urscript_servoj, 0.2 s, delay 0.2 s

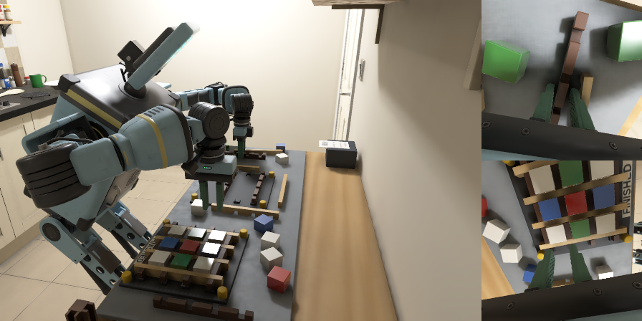R joints 146 58 -98 109 -75 98 -39, 474 -302 993, 1 -1 -100, -100 -1 -1, 24. L joints 119 63 -82 126 92 -95 63, 418 278 891, 0 -1 -100, 0 100 -1, 24. Torso joints 343. Base. Camera 691 -970 1406, -20 90 -39, 98 22 0
servoj([2.5413, 1.0171, -1.7123, 1.9094, -1.3027, 1.7019, -0.6842]) # right
rq_move(199) # right
servoj([2.0744, 1.1076, -1.4338, 2.1987, 1.6126, -1.6550, 1.0935]) # left
rq_move(199) # left
set_torso([0.343])
set_base([0.000, 0.000, 0.0000])

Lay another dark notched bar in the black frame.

servoj([2.0729, 1.1066, -1.4333, 2.1927, 1.6193, -1.6562, 1.0889]) # left
rq_move(255) # left
set_base([0.000, 0.000, 0.0001])
